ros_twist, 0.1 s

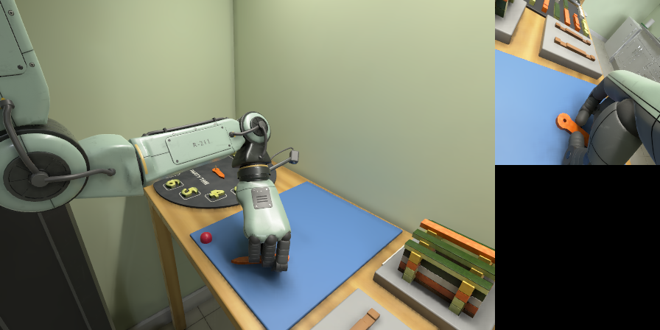R 338 191 868, 1 -2 -100, 48 -88 2, 4, tips 22 38 128, 25 69 130, 8 53 78, -13 50 69. Base. Camera 415 -185 1270, -28 85 -44, 95 32 0

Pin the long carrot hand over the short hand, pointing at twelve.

twist: {linear: {x: 0.000, y: 0.000, z: 0.020}, angular: {x: 0.00, y: 0.00, z: 0.00}}
gripper: {position: 0.000}
thumb: {thumb_x: 0.000, thumb_y: 0.000, thumb_z: 0.000}
index: {index_x: 0.000, index_y: 0.000, index_z: 0.000}
middle: {middle_x: 0.000, middle_y: 0.000, middle_z: 0.000}
ring: {ring_x: 0.000, ring_y: 0.000, ring_z: 0.000}
cmd_vel: {linear: {x: 0.000, y: 0.000}, angular: {z: 0.00}}
